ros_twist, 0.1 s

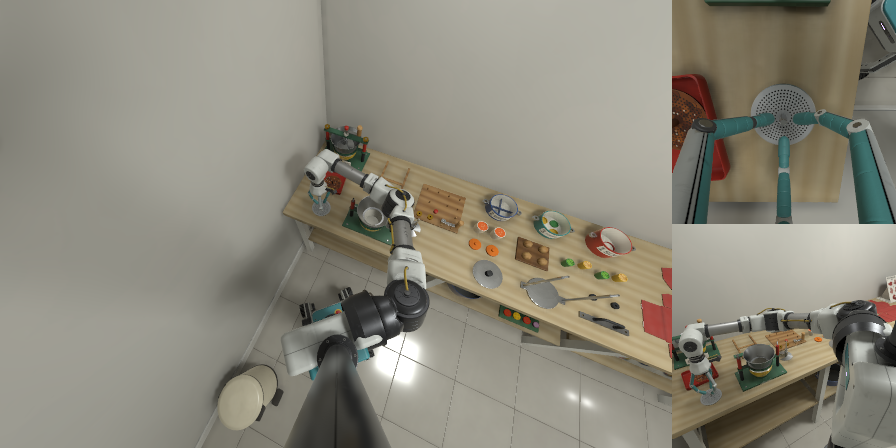R 617 -132 847, 0 -1 -100, -30 95 -1, 28, tips 0 -21 200, 17 10 199, -18 10 200. Camera 49 -26 1893, 38 -13 -92, -32 -95 0

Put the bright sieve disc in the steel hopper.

twist: {linear: {x: 0.000, y: -0.001, z: -0.061}, angular: {x: 0.00, y: 0.00, z: 0.00}}
gripper: {position: 0.028}
thumb: {thumb_x: 0.000, thumb_y: 0.000, thumb_z: 0.000}
index: {index_x: 0.000, index_y: 0.000, index_z: 0.000}
middle: {middle_x: 0.000, middle_y: 0.000, middle_z: 0.000}
